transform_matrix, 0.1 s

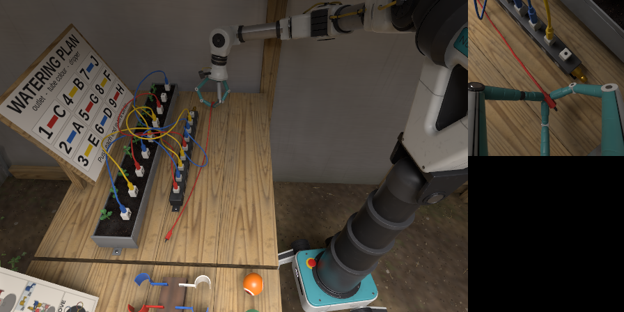R 458 -569 36, 18 22 -96, 16 -97 -19, 9, tips 0 -10 165, 12 8 167, -8 3 165. Base. Camera 473 331 786, -8 -65 -76, -99 11 1
matrix: 0.970 0.164 0.178 0.458 0.124 -0.968 0.218 -0.569 0.209 -0.190 -0.959 0.036; gripper: 0.009; thumb: 0.000 -0.010 0.165; index: 0.012 0.008 0.167; middle: -0.008 0.003 0.165
base: 0.000 0.000 0.000

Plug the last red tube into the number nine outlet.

matrix: 0.925 0.081 0.372 0.466 -0.079 -0.915 0.395 -0.515 0.373 -0.394 -0.840 0.061; gripper: 0.000; thumb: 0.000 -0.006 0.163; index: 0.001 0.001 0.161; middle: -0.002 0.001 0.163
